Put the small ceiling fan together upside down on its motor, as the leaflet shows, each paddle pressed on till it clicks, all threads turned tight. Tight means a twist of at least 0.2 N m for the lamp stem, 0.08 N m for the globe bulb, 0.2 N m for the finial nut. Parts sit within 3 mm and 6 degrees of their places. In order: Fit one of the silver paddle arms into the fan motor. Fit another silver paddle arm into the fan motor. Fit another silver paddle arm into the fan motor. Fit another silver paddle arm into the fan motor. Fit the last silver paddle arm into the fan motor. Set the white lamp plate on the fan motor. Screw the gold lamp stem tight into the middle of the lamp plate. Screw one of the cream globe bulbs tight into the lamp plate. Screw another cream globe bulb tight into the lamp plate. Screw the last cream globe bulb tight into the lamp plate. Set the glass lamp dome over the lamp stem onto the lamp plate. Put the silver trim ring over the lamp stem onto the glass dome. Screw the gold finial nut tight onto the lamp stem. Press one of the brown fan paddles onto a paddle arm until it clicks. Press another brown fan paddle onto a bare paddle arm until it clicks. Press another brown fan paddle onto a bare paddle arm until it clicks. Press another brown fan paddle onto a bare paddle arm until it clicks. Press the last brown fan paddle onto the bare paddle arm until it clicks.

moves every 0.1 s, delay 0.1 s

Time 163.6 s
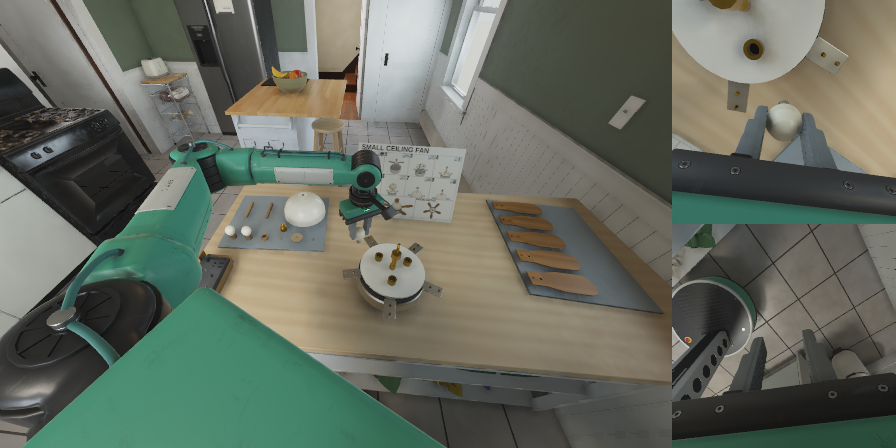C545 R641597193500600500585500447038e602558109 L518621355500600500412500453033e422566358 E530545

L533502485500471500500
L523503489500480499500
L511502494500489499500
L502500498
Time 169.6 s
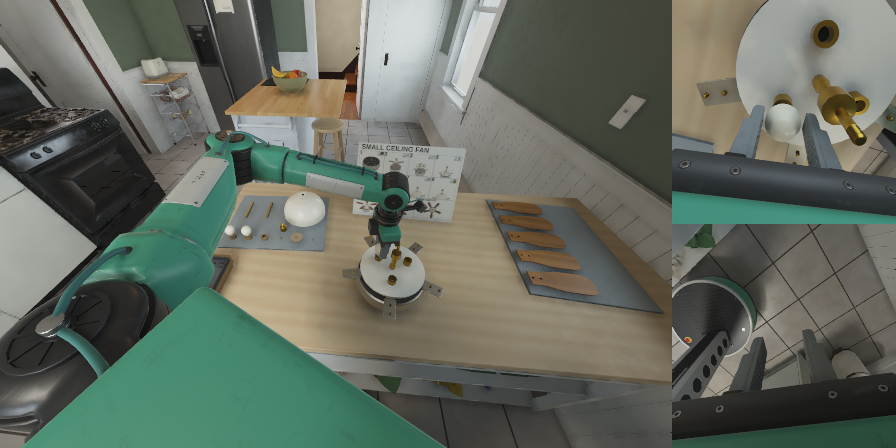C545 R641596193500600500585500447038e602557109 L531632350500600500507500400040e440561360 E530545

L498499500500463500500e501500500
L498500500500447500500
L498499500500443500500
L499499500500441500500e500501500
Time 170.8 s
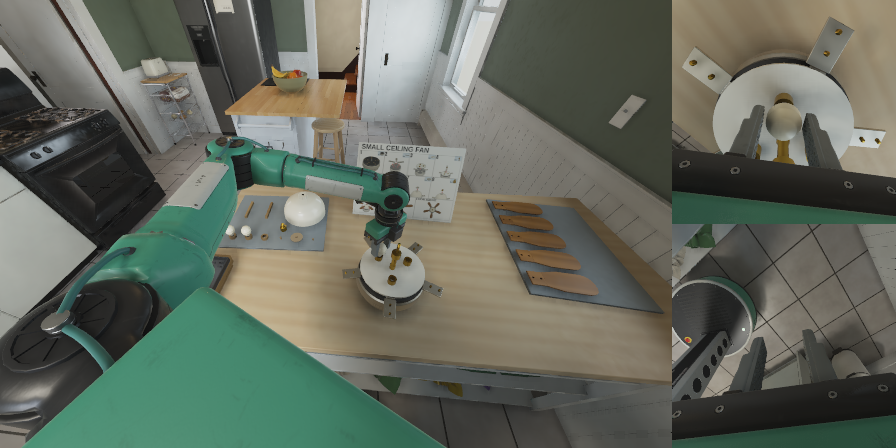C545 R641596193500600500585500447038e602557109 L531631350499600501572500569040e440564360 E530545

L499499499500442500500e499502500
L499499500500442500500
L499499500500441500500
L498500499500442500500e499504500
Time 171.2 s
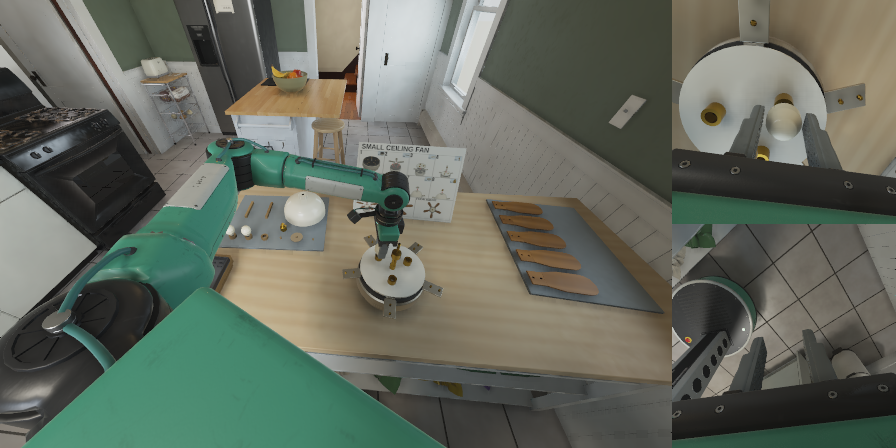C545 R641596193500600500585500447038e602557109 L531631350499600501492499600040e440566360 E530545

L498500499500442500500
L499499500500442500500
L499499500500441499500e500505499
L498499500500441499500
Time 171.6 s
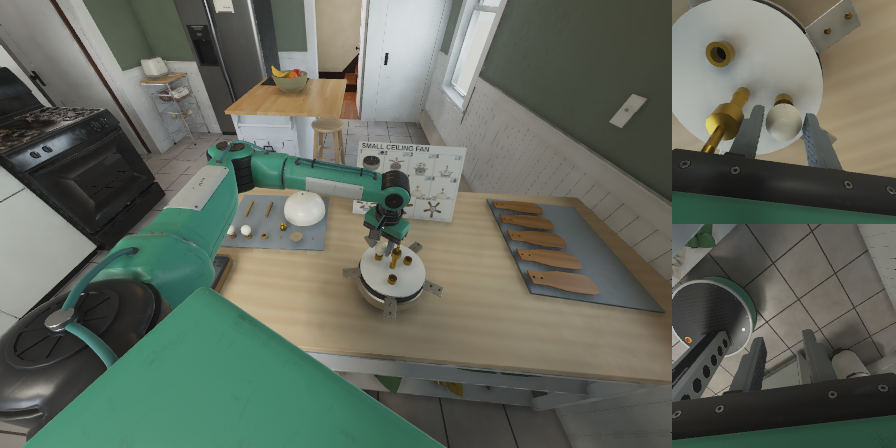C545 R641595193500600500585500447038e602557109 L531631350499600501412499547040e439568360 E530545

L498499500500441500500
L499500499500442500500e500503500
L499500499500442499500
L499499500500442500500
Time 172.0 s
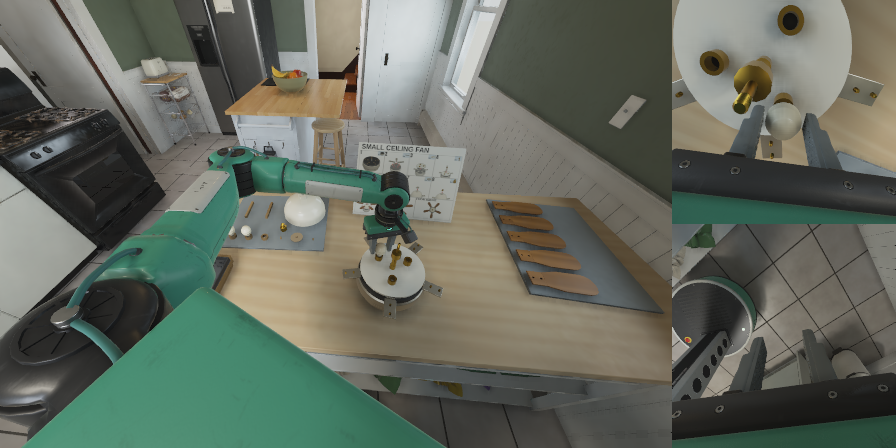C545 R641596193500600500585500447038e602557109 L531631350499600501404500471040e439570360 E530545

L498499500500441500500
L499499500500455500500e500502500
L498500499500478500500
L499499499500494499489
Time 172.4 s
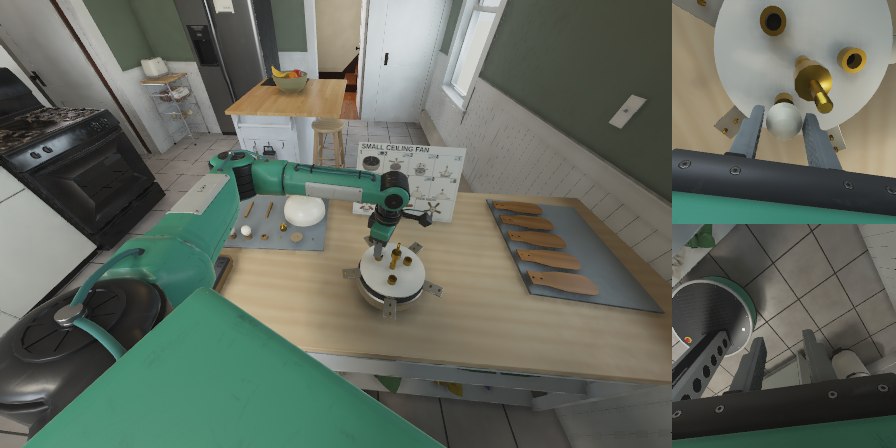C545 R641596193500600500585500447038e602557109 L531631350499600501458500409040e439571359 E530545

hold
hold
hold
L498499500500514500500
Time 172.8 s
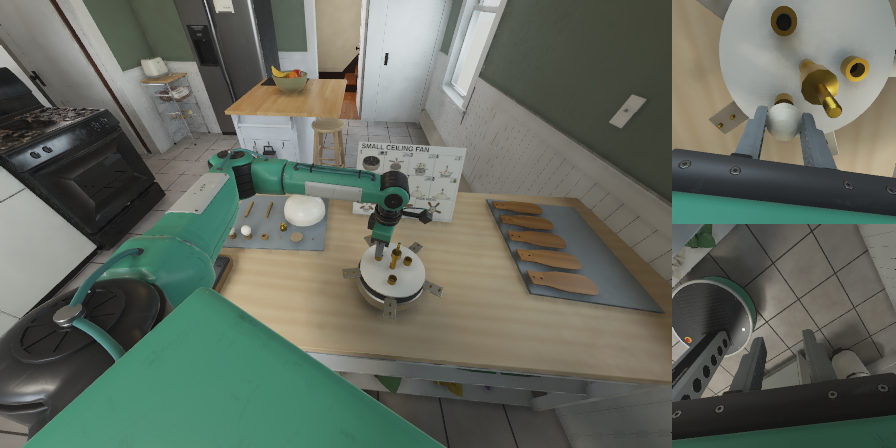C545 R641596193500600500585500447038e602557109 L531631350500600501460500408033e439571359 E530545

L498499500500537500500
L498500500501553500500
L498500500501558500500e501492501
L499500500500559500500
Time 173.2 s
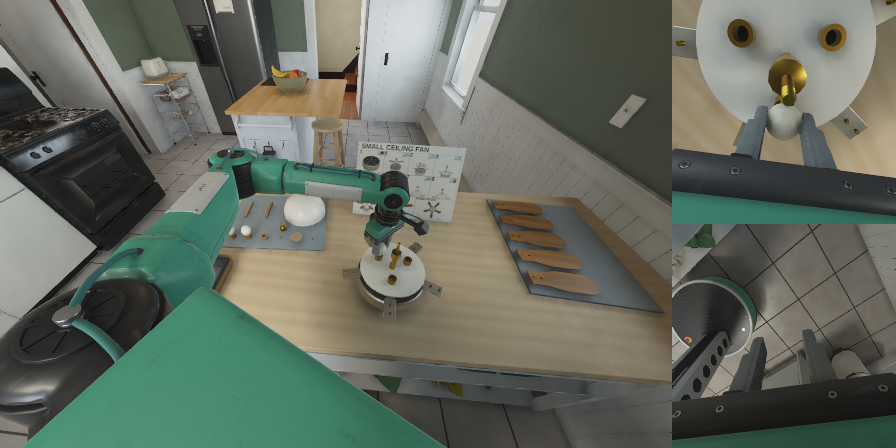C545 R641596193500600500585500447038e602557110 L531631350500600501416500446033e439571359 E530545

L499500500500559500500
L499500500500559500500
L498500500500558500500e501493501
L498500500501558500500
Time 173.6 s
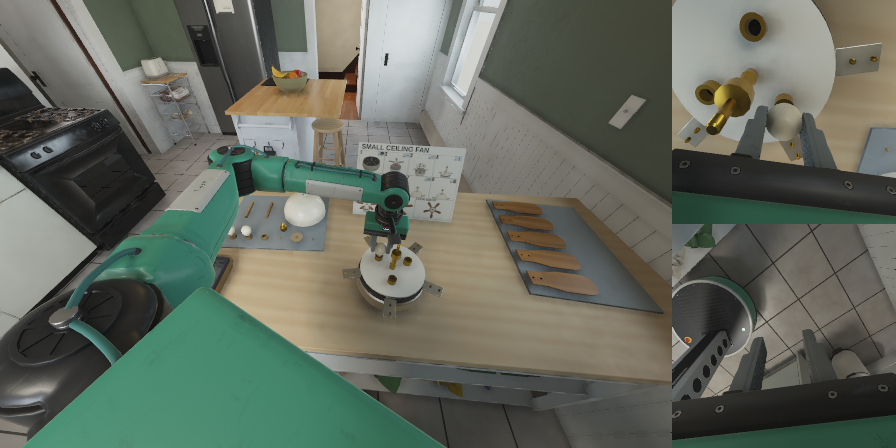C545 R641596193500600500585500447038e602557110 L531631350500600501409499542033e439568360 E530545

L498500500501559500500
L498500500500559500500
L498500500500558500500e502493501
L498500499500558500500
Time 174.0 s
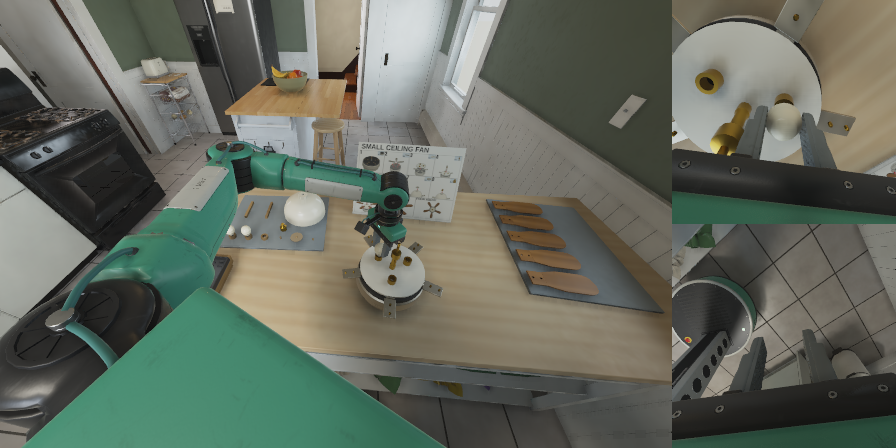C545 R641596193500600500585500447038e602557110 L531631350500600501477499597033e439566360 E530545

L498500499501558500500
L498500500500558500500
L498500500500558500500e504496500
L498500500501559500500
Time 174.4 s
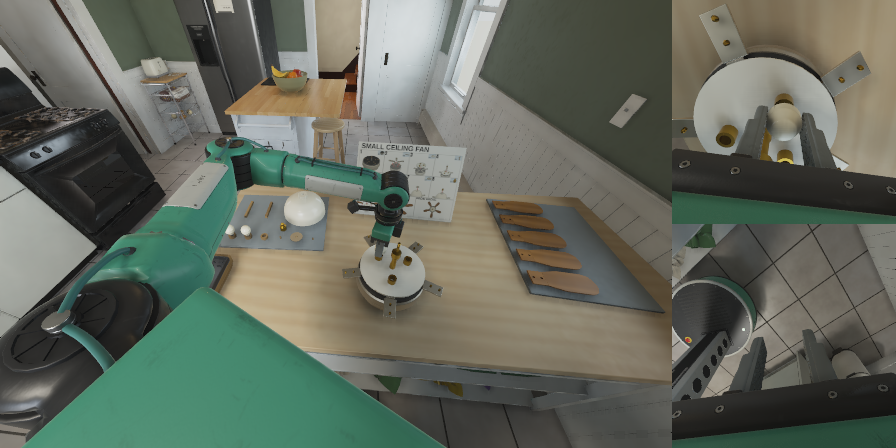C545 R641596193500600500585500447038e602557110 L531632350500600500560500580033e439565360 E530545

L499500500501559500500
L498500500501559500500e501494501
Re502503502 L498500500500559500500
L499500500500558500500
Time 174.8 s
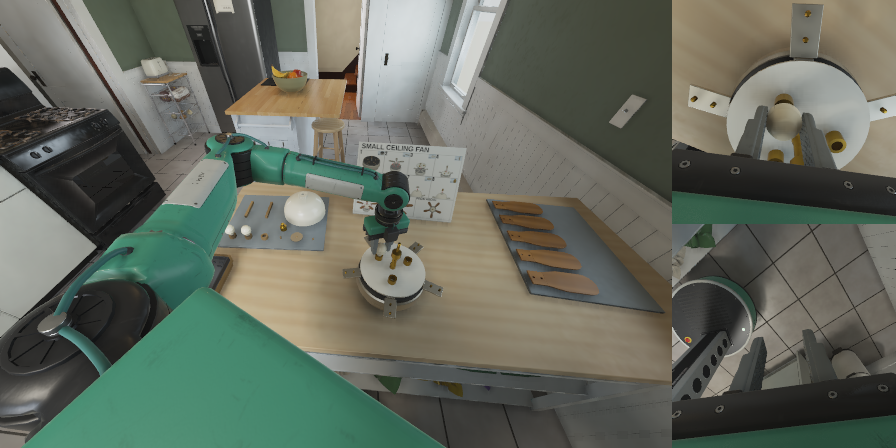C545 R641595193500600500585500447038e602557110 L531631350499600501599501514033e440562360 E530545

L499500499501559499500
L498500500500559499500
L499500500500558500500
L499500499500559500500e502498500
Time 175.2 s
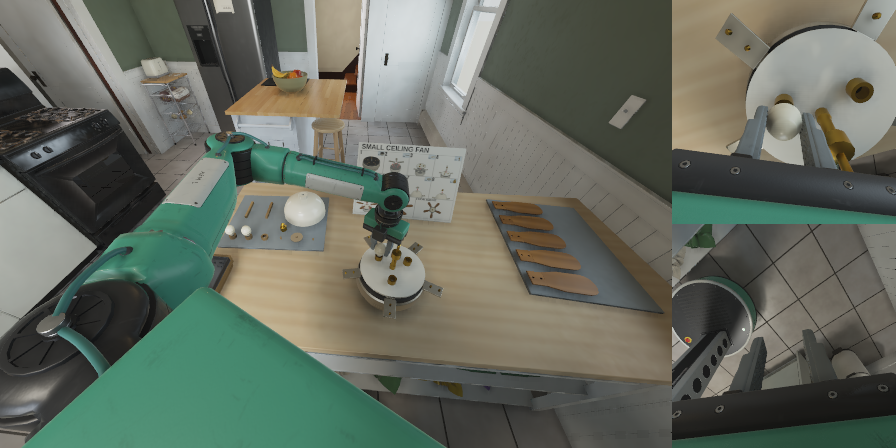C545 R641596193500600500585500447038e602558110 L531632350499600501573501432033e440562360 E530545

L499500499500559500500
L499500499500545500500
L498500499500522500500
hold
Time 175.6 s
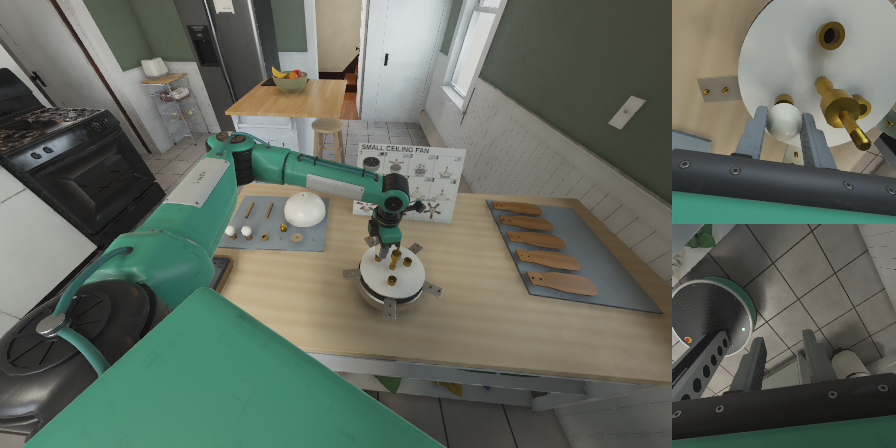C545 R641597193500600500585500447038e602558109 L531633350499600501508501400033e441562360 E530545

hold
hold
L499500499500500500510
L499500499500500500507
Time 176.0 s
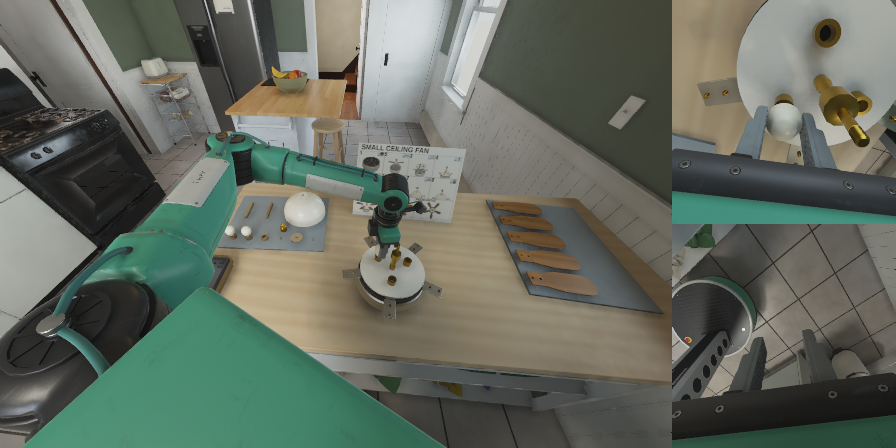C545 R641597193500600500585500447038e602558109 L531633350499600501507501400037e440562360 E530545

hold
hold
L498499500500486500500e501499500
L498499500500463500500
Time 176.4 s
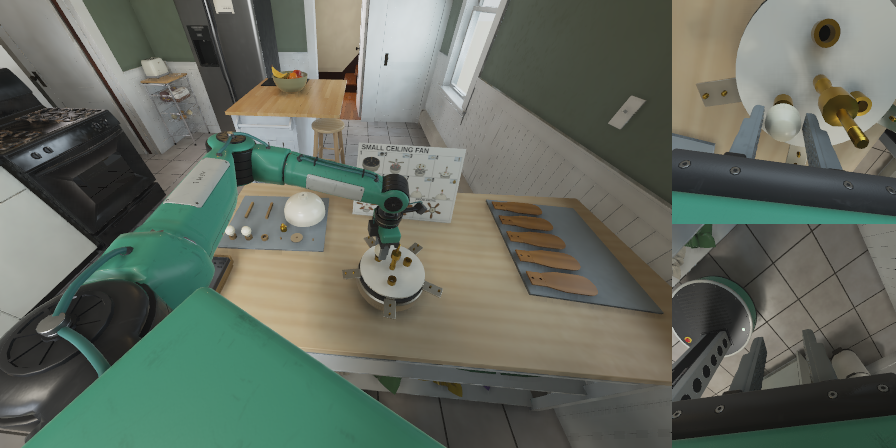C545 R641597193500600500585500447038e602558109 L531633350499600501509501400040e440562360 E530545

L499499500500447499500e501501500
L499499500500442499500
L499498500500442500500
L499499500500441500500e501502500
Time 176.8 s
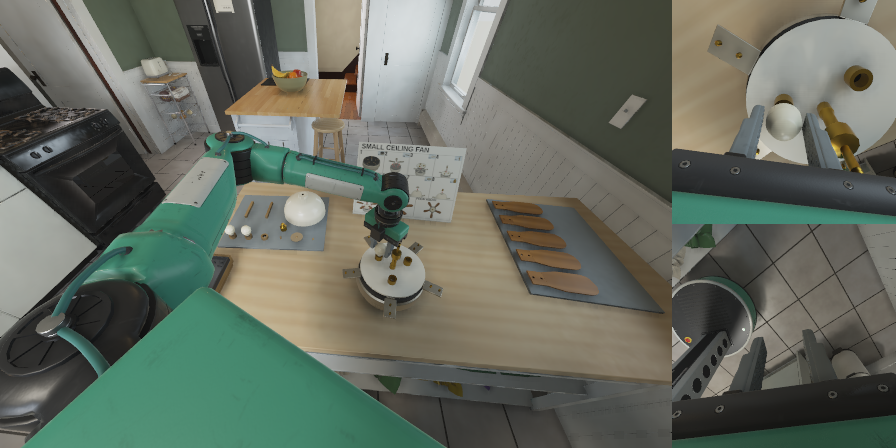C545 R641596193500600500585500447038e602558109 L531632350500600501577501436040e440561360 E530545

L499500499500441500500
L498499499500441500500
L498500500500442500500e499502500
L499499500500441500500
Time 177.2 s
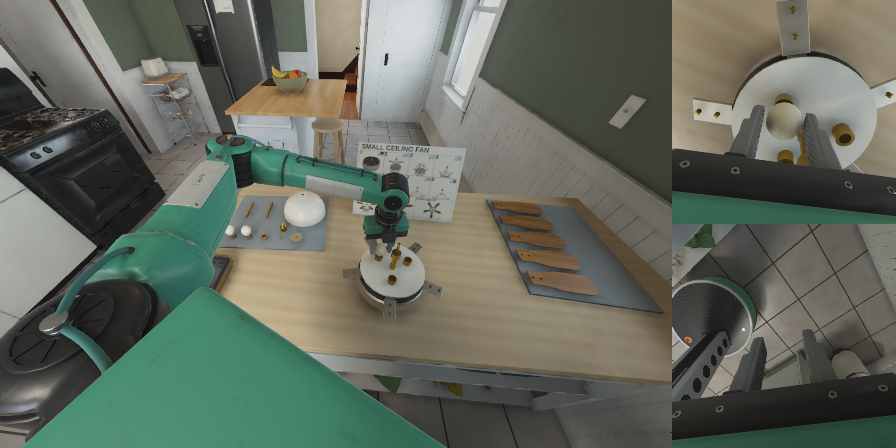C545 R641596193500600500585500447038e602558109 L531632350500600501595500531040e440563360 E530545

L499499500500442500500
L499500500500442500500
L498499500500442500500e499502500
L498499499500442500500
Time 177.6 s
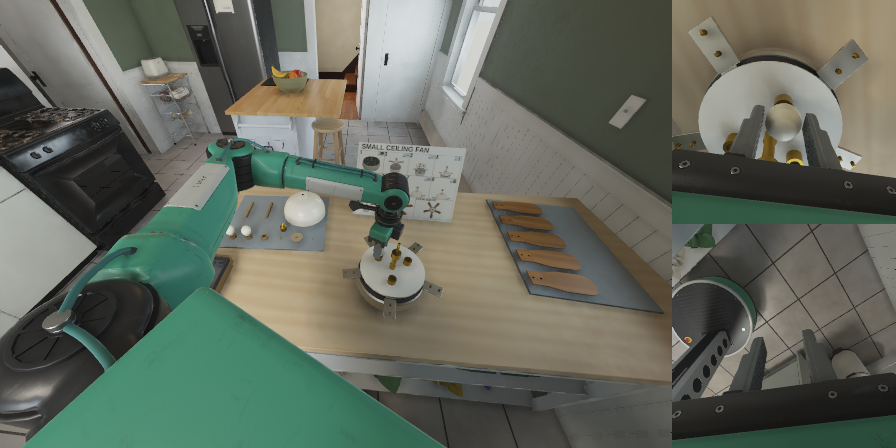C545 R641596193500600500585500447038e602558109 L531632350499600501536499593040e440565360 E530545

L499499499500441500500
L499500499500442500500e499503500
L499499500500441500500
L498499500500441500500
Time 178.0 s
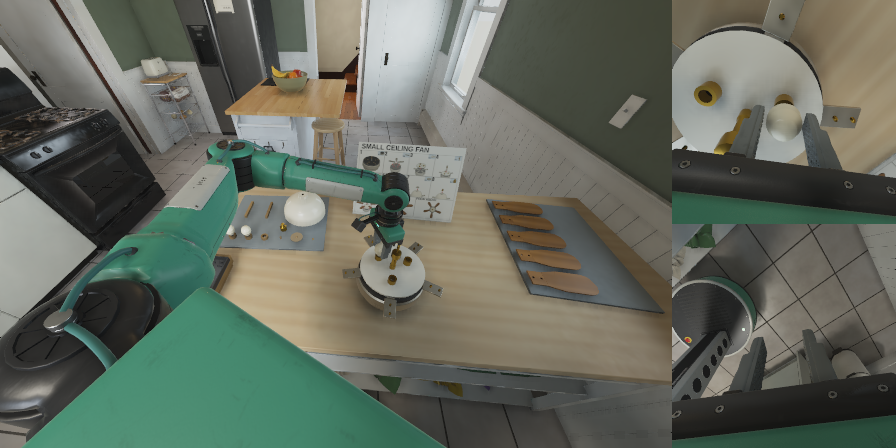C545 R641596193500600500585500447038e602558110 L531632350499600501461499592040e440566360 E530545

L499499500500441499500
L499500500500442499500e500505499
L498499500500442500500
L498499499500441500500e499503500
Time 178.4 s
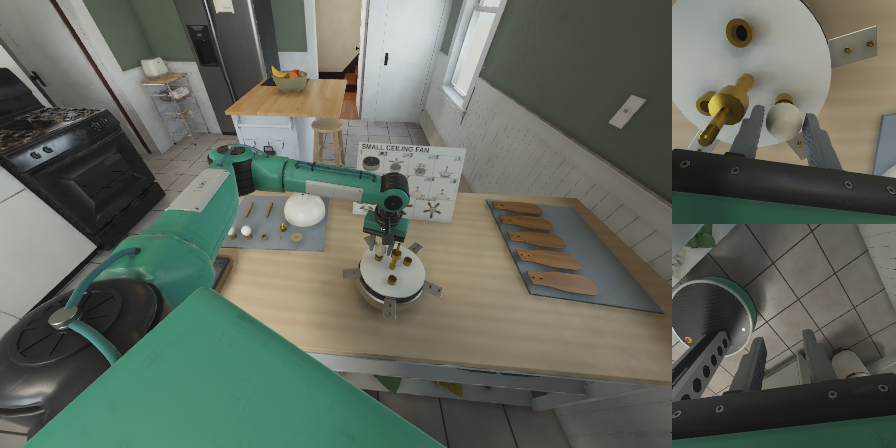C545 R641596193500600500585500447038e602558109 L531632350499600501403499526040e439569360 E530545

L499500499500442500500
L499499500500442500500
L499499500500442499500e499505499
L498500499500441499500
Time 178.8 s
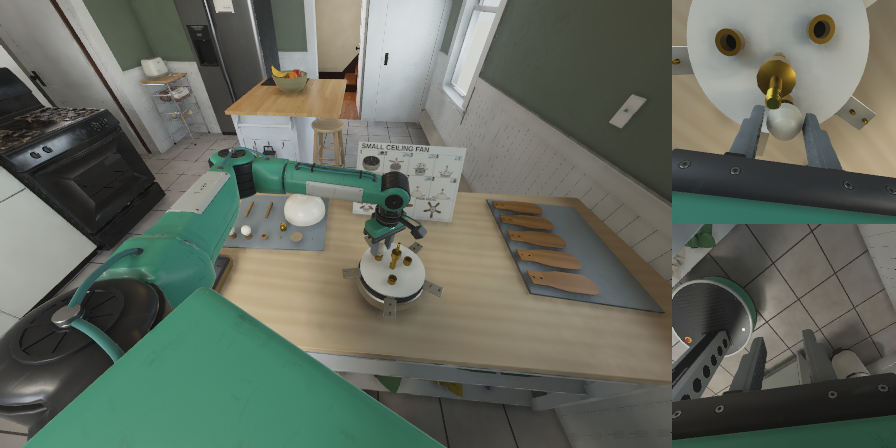C545 R641596193500600500585500447038e602558110 L531632350499600501426500433040e439571359 E530545

L498499499500455500500
L498500500500479500500
L499499500500495500489
hold
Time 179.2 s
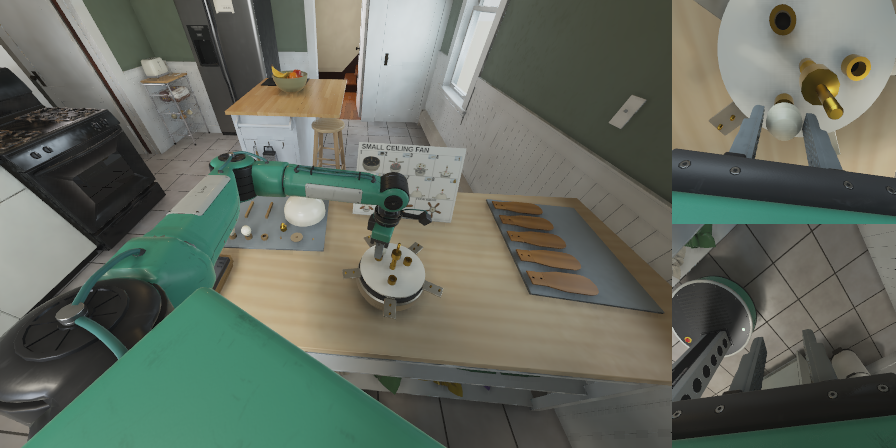C545 R641596193500600500585500447038e602558109 L531632350499600501459500409039e439573359 E530545

hold
hold
L499499500500513500500
L499499500500537500500e501494501
L499499499500553500500
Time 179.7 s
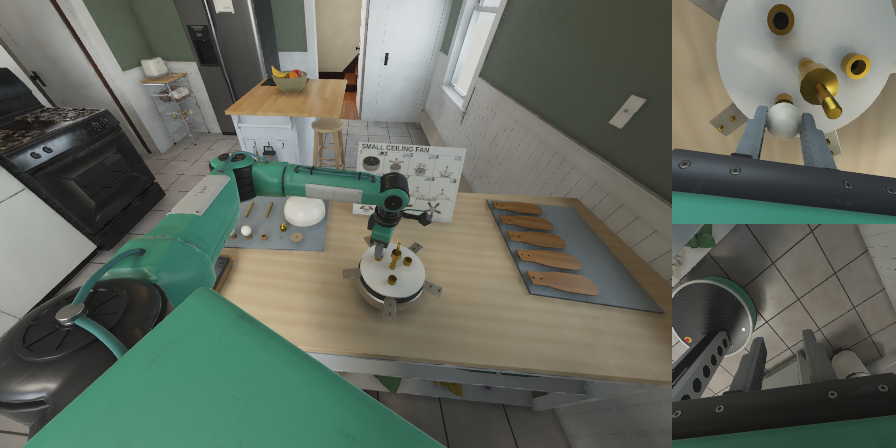C545 R641596193500600500585500447038e602558109 L531632350499600501446500416033e439572359 E530545

L499499499500558500500
L499499499500559500500e502494501
L499499499500559500500
L499499499500558500500e501494501
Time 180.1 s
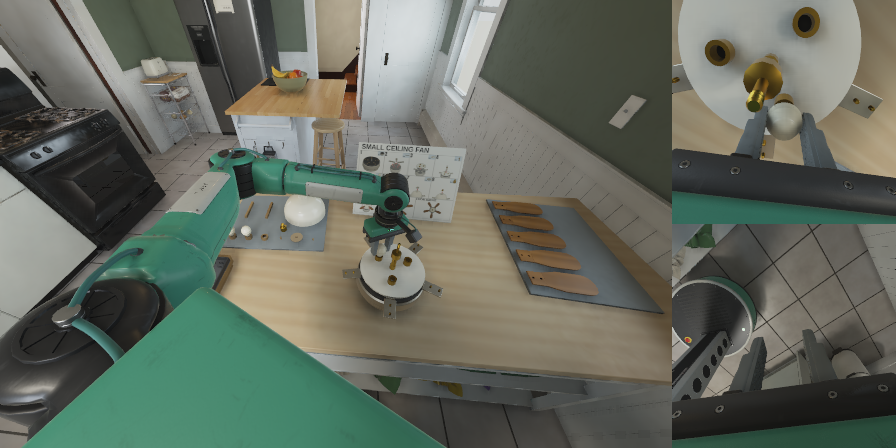C545 R641596193500600500585500447038e602558109 L531632350499600501401499489033e439570359 E530545

L498499499500559500500
L498499499500559500500
L498499499500558500500e500493501
L498499499500558500500
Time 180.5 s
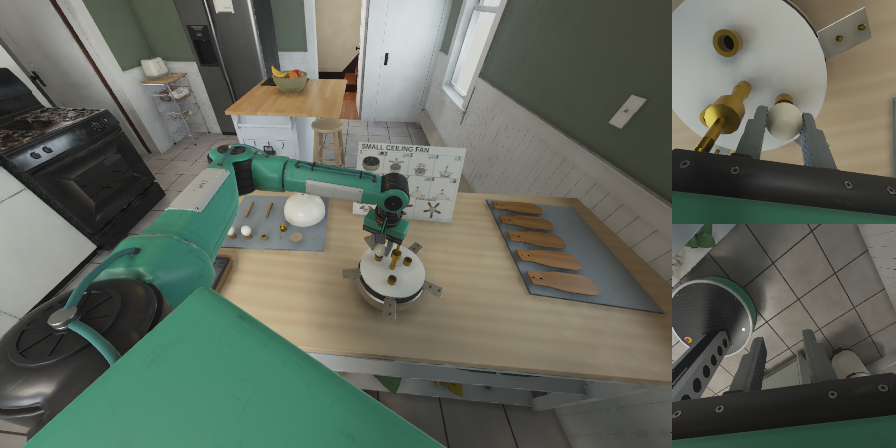C545 R641596193500600500585500447038e602558109 L531632350500600501429499570033e439567360 E530545

L498499499500559500500
L498499499500558500500e502496500
L498499499500558500500
L498499500500558500500
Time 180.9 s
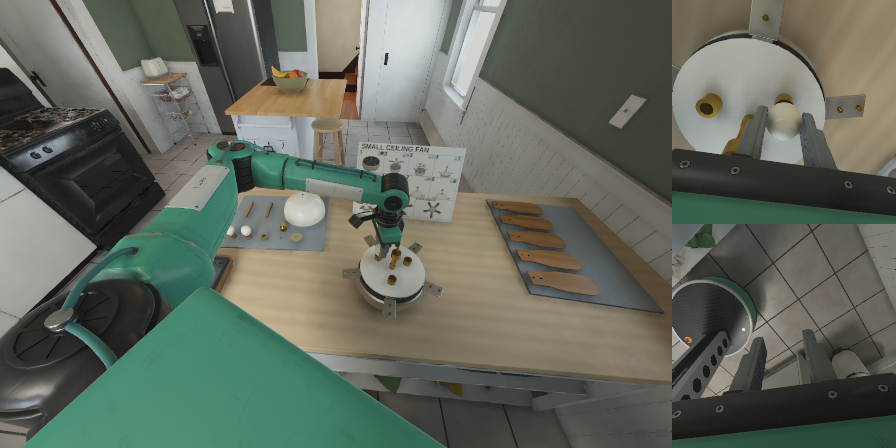C545 R641597193500600500585500447038e601558109 L531633350500600501510499599033e439566360 E530545

L498499500500558500500e502494501
L498499500500559500500
L498499500500558500500
L498499500500558500500
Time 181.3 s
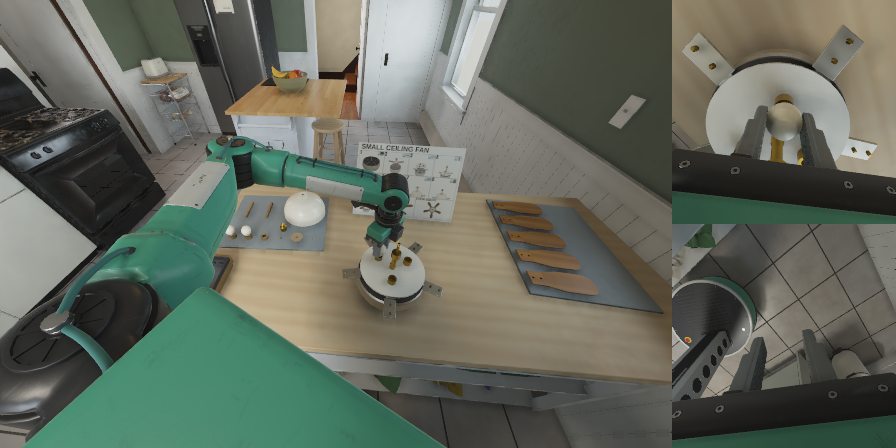C545 R641596193500600500585500447038e602558110 L531632350500600501577500563033e440564360 E530545

L498499500501558500500e503496500
L498499500501558500500
L498500500500559500500e501493501
Re501503500 L499500500500558500500
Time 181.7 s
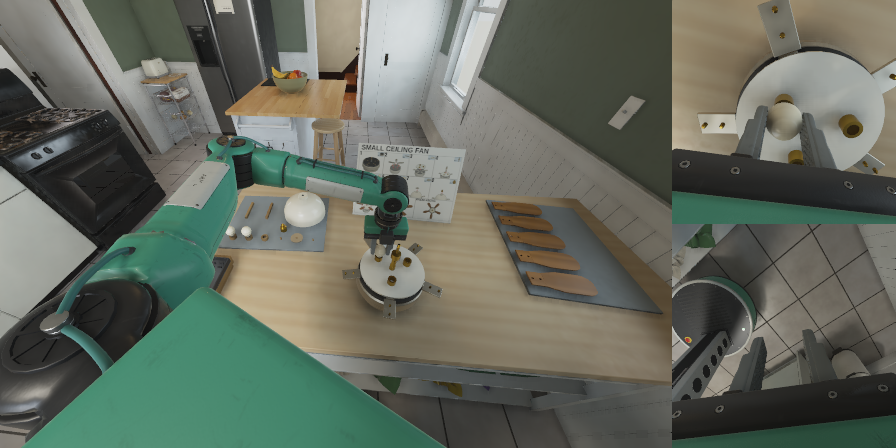C545 R641597193500600500585500447038e602559110 L531633350500600501595501470033e440563360 E530545

L499500500500559500500
L499500500500559500500
L499500500500559500500
L499500500500546499500
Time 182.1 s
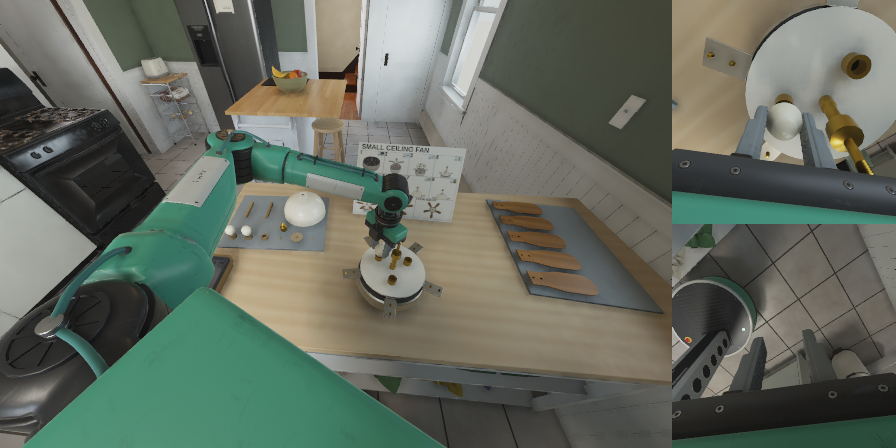C545 R641596193500600500585500447038e602557110 L531633350499600501547501412033e441561361 E530545

L499499500500521499500
L499499500500505500500
hold
hold
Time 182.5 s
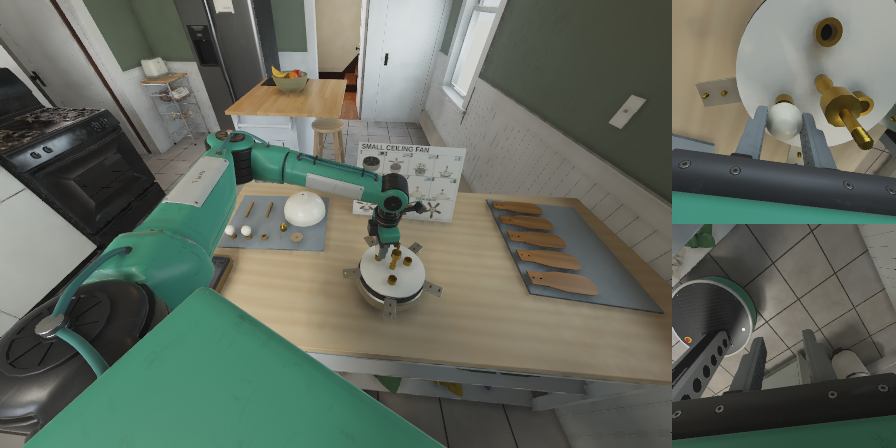C545 R641596193500600500585500447038e602557110 L531633350499600501507501400033e441561360 E530545

L499499499500500500510
L499499499500500500507
hold
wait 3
L499500500500488499500
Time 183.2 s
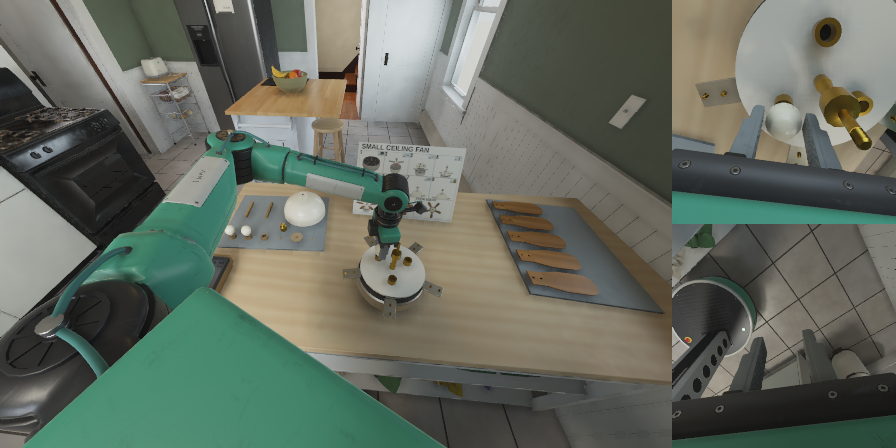C545 R641596193500600500585500447038e602557109 L531633350499600501506501400040e441561360 E530545

L499500500500466499500e500500500
L498499500500452500500
L499499500500448500500
L499500500500447500500
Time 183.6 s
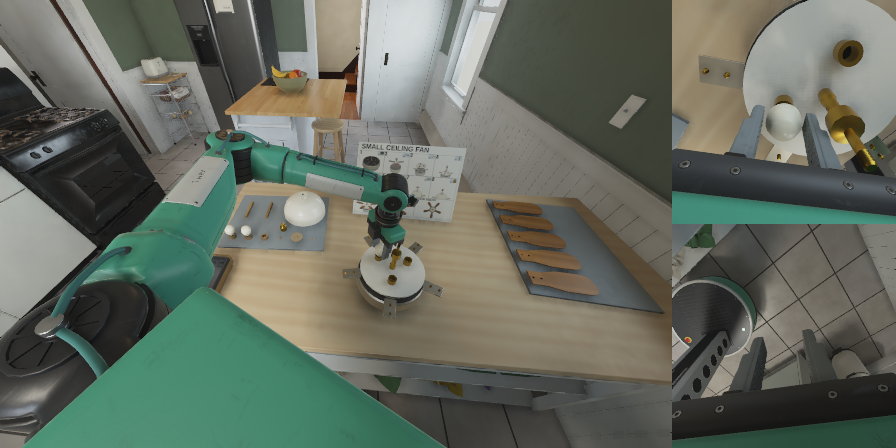C545 R641596193500600500585500447038e602557109 L531632350500600501556501417040e440562360 E530545

L498500499500447500500e501500500
L498499499500447500500
L499499500500447500500
L499500500500446500500
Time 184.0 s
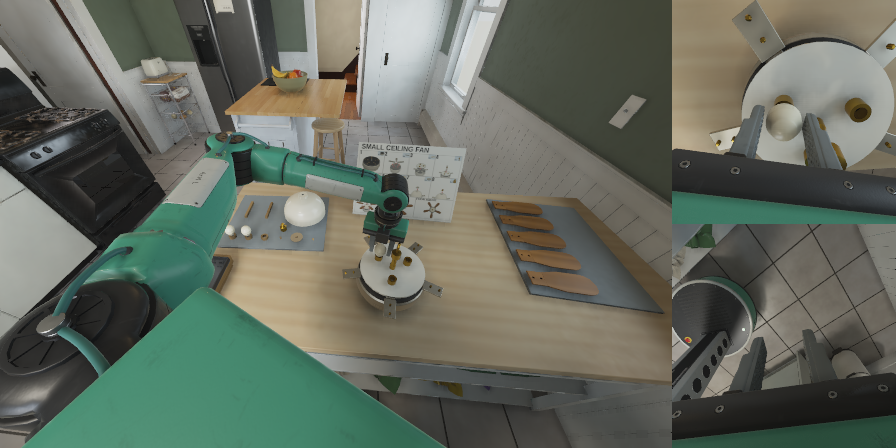C545 R641596193500600500585500447038e602557109 L531633350500600501596500474040e440562360 E530545

L499499500500446500500e501503500
L498499500500447500500
L498499499500448500500
L498499499500459500500
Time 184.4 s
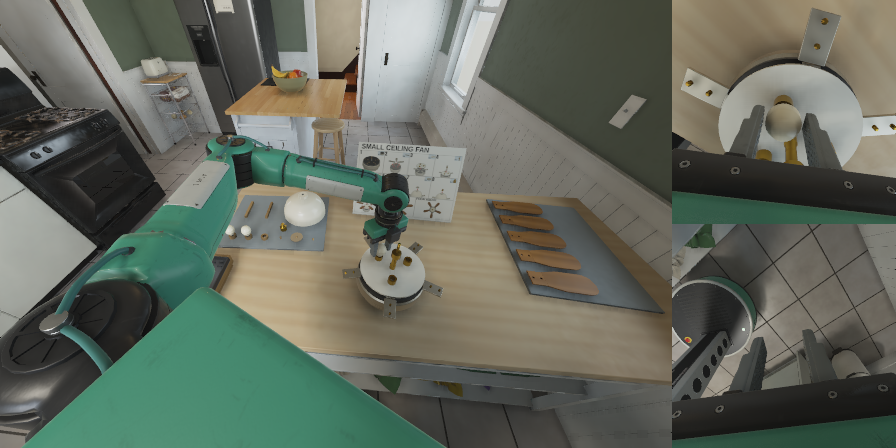C545 R641596193500600500585500447038e602557109 L531632350499600501586500552040e440564360 E530545

L499499500500480500500e502500500
L499500500500495500489
hold
hold
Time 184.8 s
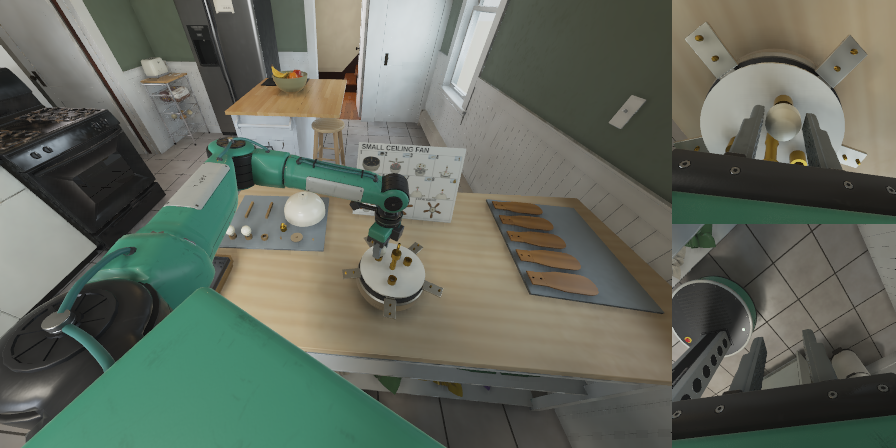C545 R641596193500600500585500447038e602557109 L531633350499600501560500580034e440565360 E530545

hold
L499499499500512500500
L499499499500533500500
L499499499500547500500e502497500
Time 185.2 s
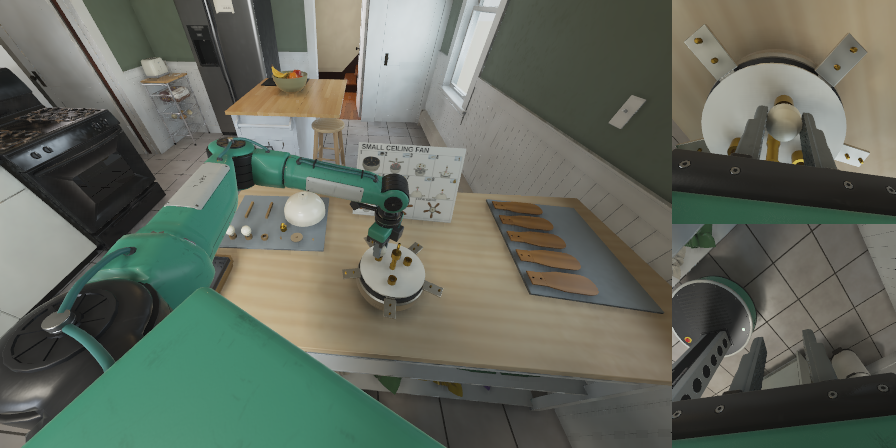C545 R641596193500600500585500447038e602557109 L531633350499600501571500570033e440565360 E530545

Re502501501 L499499499500551500500
L499499499500551500500e500494501
L499499499500552500500
L499499499500553500500
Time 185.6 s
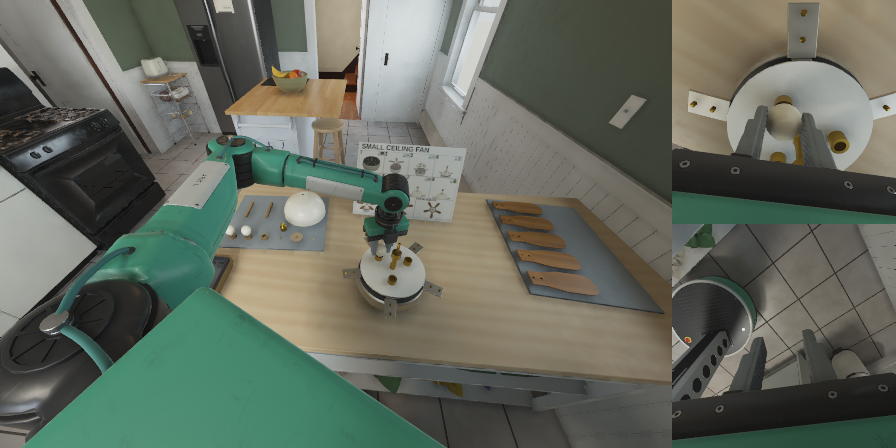C545 R641596193500600500585500447038e602557109 L531632350499600501599500511033e440563360 E530545

L499499499500552500500
L499499499500552500500e503497500
L499499499500553500500
L499499499500553500500
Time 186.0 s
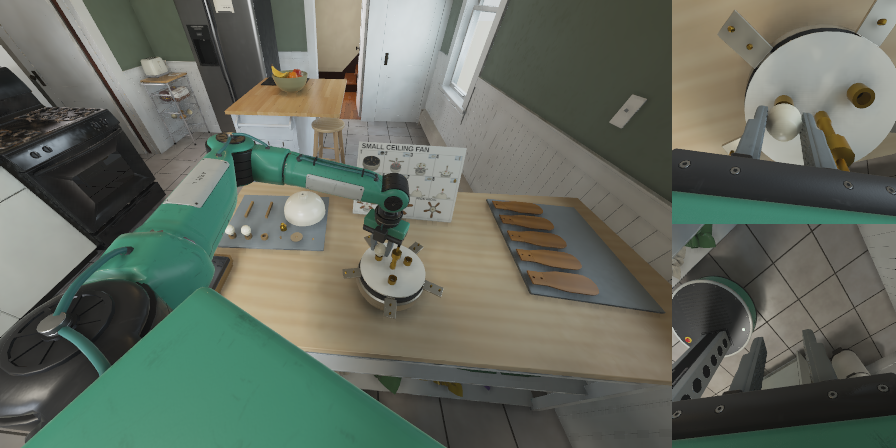C545 R641596193500600500585500447038e602557109 L531633350500600501571501429034e441562360 E530545

L498499499500553500500e502497500
Re502501501 L498499499500542500500
L499500499500520500500
L499500499500506500500
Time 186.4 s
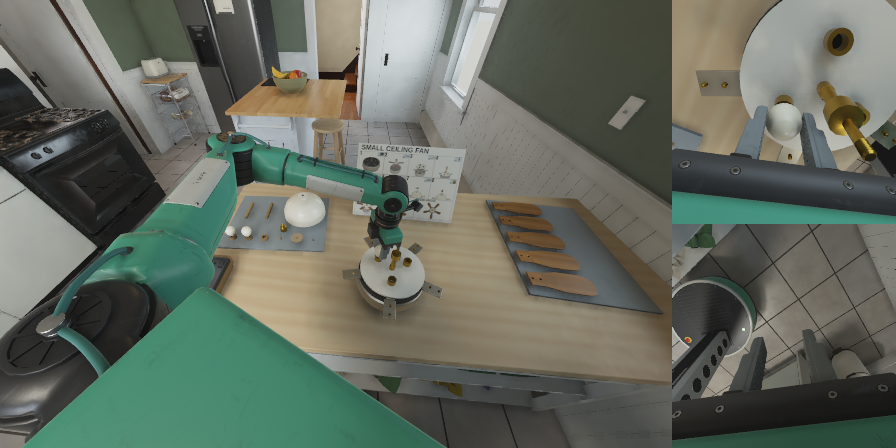C545 R641597193500600500585500447038e602558109 L531633350499600501517501401034e440562360 E530545

hold
hold
L499499499500501500510
L499499500500501500507
